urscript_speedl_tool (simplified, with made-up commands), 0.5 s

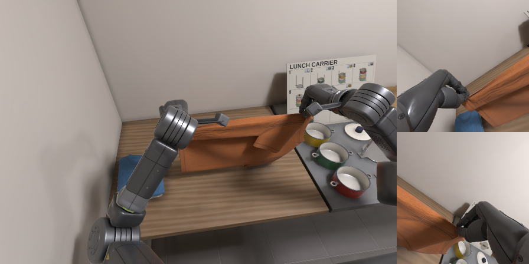R 310 457 553, -5 94 35, -13 -35 93, 0, tips 15 39 125, 22 50 126, 3 48 125, -12 47 122, -27 49 110. L -67 456 503, -5 94 35, 14 35 -93, 0, tips 14 -45 124, 22 -49 125, 7 -53 127, -12 -46 122, -28 -49 109. Base. Camera 764, -3 69 72, 100 4 0

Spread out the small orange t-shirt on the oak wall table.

right: speedl(in_tool([0.001, 0.017, -0.089, -0.13, 0.01, -0.02]), a=5)
right: rq_move(255)
right: set_thumb([0.000, 0.000, 0.000])
right: set_index([0.000, 0.000, 0.000])
right: set_middle([0.000, 0.000, 0.000])
right: set_ring([0.000, 0.000, 0.000])
right: set_little([0.000, 0.000, 0.000])
left: speedl(in_tool([0.000, -0.007, -0.092, 0.12, 0.00, -0.02]), a=5)
left: rq_move(255)
left: set_thumb([0.000, 0.000, 0.000])
left: set_index([0.000, 0.000, 0.000])
left: set_middle([0.000, 0.000, 0.000])
left: set_ring([0.000, 0.000, 0.000])
left: set_little([0.000, 0.000, 0.000])
set_base([0.000, 0.000, 0.000])
